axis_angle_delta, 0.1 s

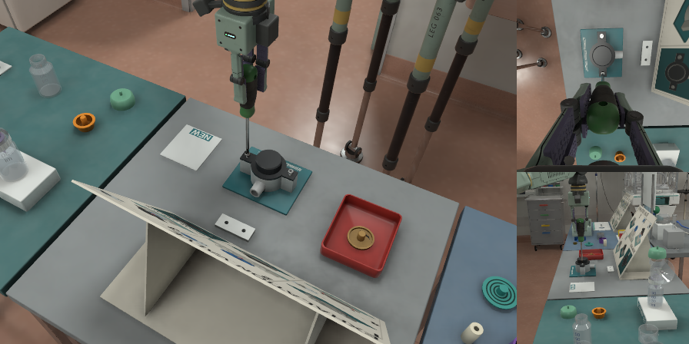R 686 113 223, -1 2 -100, 95 30 0, 31. Camera 1087 561 734, -44 -46 -77, -74 68 2

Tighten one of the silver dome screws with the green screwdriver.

position: 0.0 0.0 0.3; rotation: 0.00 0.00 1.00 24.0; gripper: 2.1
